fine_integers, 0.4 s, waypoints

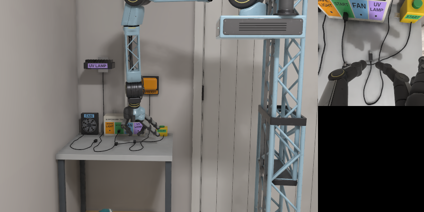R 586 -361 66, 6 -43 -90, -99 -11 -2, 24, tips 0 -24 176, 30 125 157, 0 23 178, -30 125 157. Base. Camera 242 1682 534, 10 -98 -15, -99 -10 0
58615,-36123,6626,20903,-18787,4971,2371,0,-2449,17588,3035,12475,15654,0,2252,17785,-3034,12473,15701,0,0,0

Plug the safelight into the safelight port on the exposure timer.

58708,-37802,4046,20583,-18505,5493,2277,0,-2411,17610,3034,12524,15607,0,2209,17795,-3034,12465,15711,-1,0,5
